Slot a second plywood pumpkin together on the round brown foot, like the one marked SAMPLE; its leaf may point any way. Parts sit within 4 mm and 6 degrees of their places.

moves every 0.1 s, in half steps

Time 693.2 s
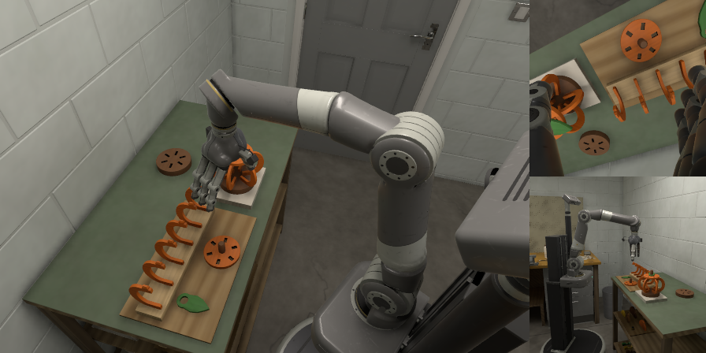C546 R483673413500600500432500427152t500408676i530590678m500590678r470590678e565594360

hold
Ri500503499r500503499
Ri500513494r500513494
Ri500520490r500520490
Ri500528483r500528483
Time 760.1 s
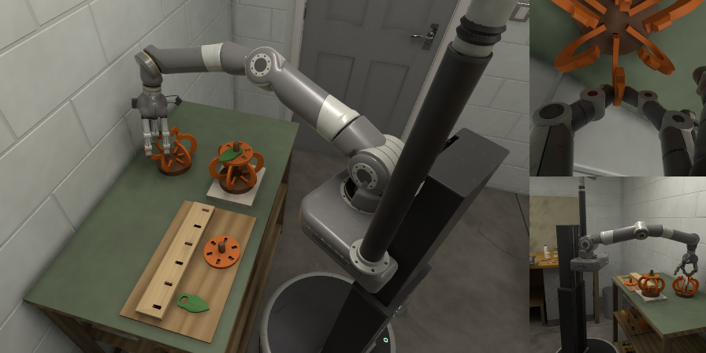C546 R408703493484598486541494409003t500486675i530595676m500512678r470594676e509618465

R500524500e499516506
R500524500e499516506
R500516500500502500500e498508502
R500510500t500510496m500485494e500506502
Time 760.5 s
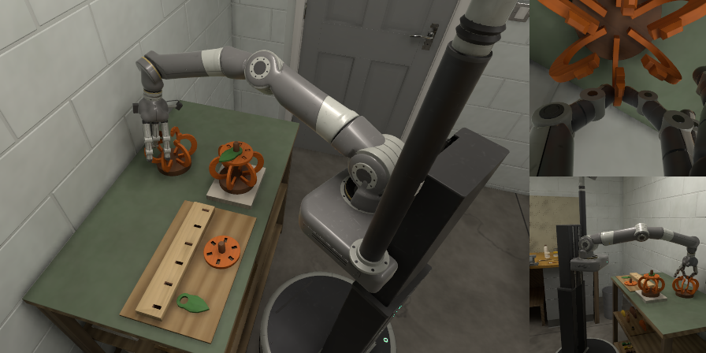C546 R408708493484598486541493409003t500486675i530595676m500512678r470594676e508621466

Rt500503499m500495498
Rt500499500m500501500
R502500500t500498500m500502500
Rt500496500m500503500
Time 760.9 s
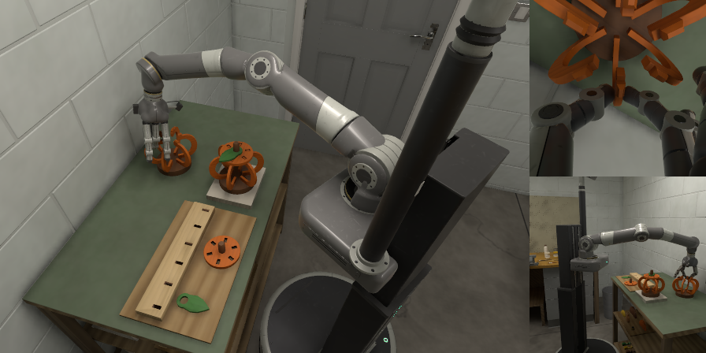C546 R408708493484598486541493409007t500484676i530595676m500515678r470594676e509621466

Rt500496500m500503500
Rt500493500i500515492m500506500r500515492
Ri500520488r500520489
Ri500521487r500523485
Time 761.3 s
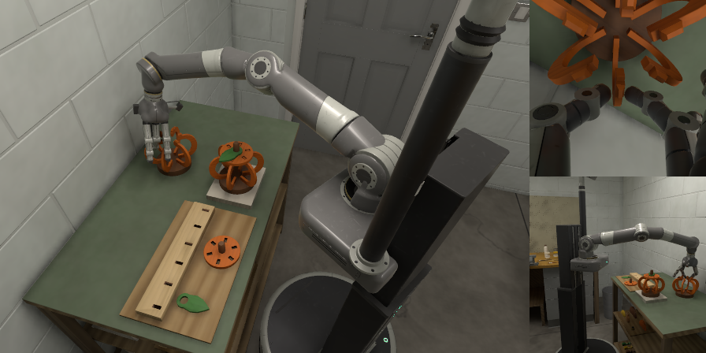C546 R408708493484598486541493409018t500479676i530606671m500520678r470606671e509621466

Ri500516489r500516489
R500494500i500511492r500511491
R500482500i500506494
R500464498i500503497r500503497
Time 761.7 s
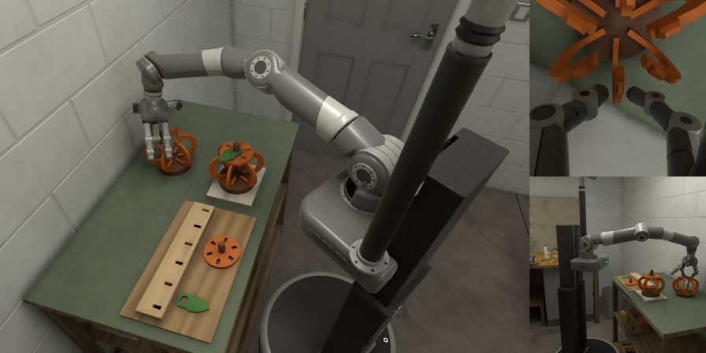C546 R408706493484598486541493409021t500477676i530622659m500521678r470623659e509620466

R503438495i500503497
R511432486502500498500t500493500m500507500
R524452467502504498500
R537476446502506498500i500505496m500506500
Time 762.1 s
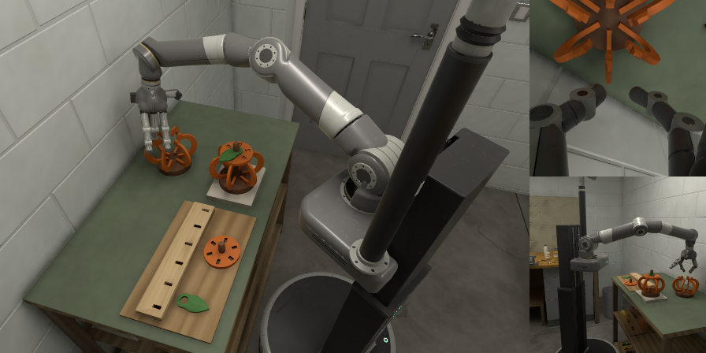C546 R411694489485598487539494408030t500473676i530622660m500526678r470624657e513609466

R548490434501506496500m500503500
R555496426501506496500t500498500i500503497
R561498415503508495500t500499500
R567498406503510493500e545428479
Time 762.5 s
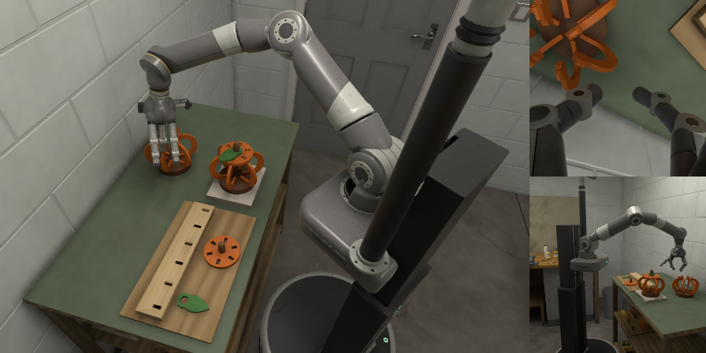C546 R423693473487599491534496406035t500470676i530625657m500528678r470624657e524591464

R571498401503510493500e540434474
R570500399501510494500
R570500399501508494500
R570500399503508493500
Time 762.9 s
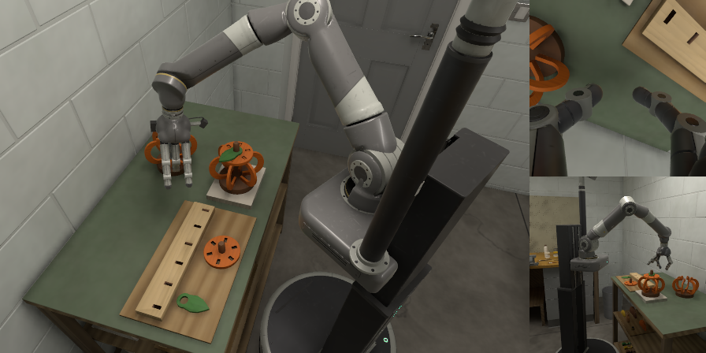C546 R439693450489599494526497403036t500469676i530625656m500528678r470624657e532576456

R571500401503510493500
R571500401501510494500
R571500401500510492500
R569502401500508492500
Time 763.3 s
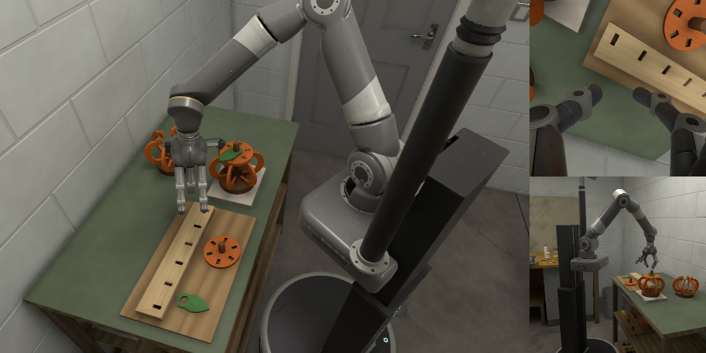C546 R455693428493600497518499402036t500469676i530625656m500528678r470624657e537565444

R569516401501508494500
R569534403503510493500
R566558408501510494500
R558576418501508494500
